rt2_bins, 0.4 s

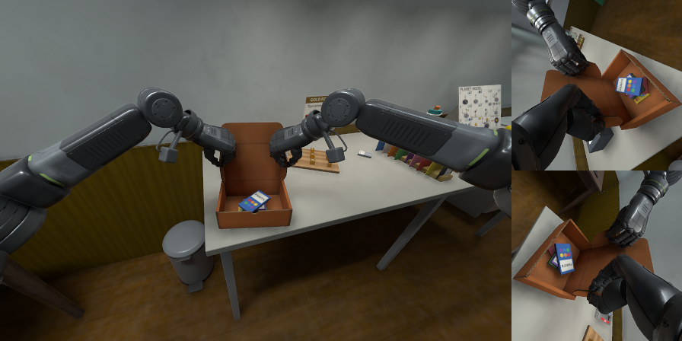R 615 -84 172, 42 -5 -91, 11 99 0, 1, tips 16 27 123, 21 42 122, 4 45 124, -13 48 122, -28 66 110. L 615 91 174, 42 5 -91, -13 99 0, 0, tips 15 -31 124, 19 -44 123, 5 -46 124, -13 -47 122, -27 -70 109. Base. Camera 183 -1 446, 82 -1 -57, -1 -100 0

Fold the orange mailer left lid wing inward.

0 128 128 128 128 128 128 255 128 131 127 128 124 127 129 127 128 128 128 128 128 126 128 128 128 128 128 128 128 255 128 128 128 128 128 128 128 128 128 128 128 128 128 128 128 128 128 128
